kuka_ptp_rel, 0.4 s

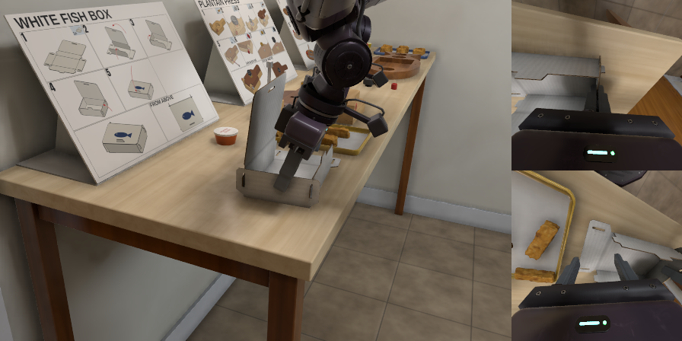R joints 22 56 -55 114 -55 -40 103, 385 -178 44, 24 16 -96, -25 96 10, 65. L joints 65 19 -104 98 -63 -46 154, 412 14 38, 34 -2 -94, 14 99 3, 1. Torso joints 872. Base. Camera 337 664 342, 16 -90 -40, -98 -19 2

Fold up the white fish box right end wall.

R: PTP_REL {A1 1.94, A2 -7.22, A3 1.75, A4 -4.47, A5 -13.80, A6 -4.99, A7 21.99}
R: GRIP(60.2)
L: GRIP(0.0)
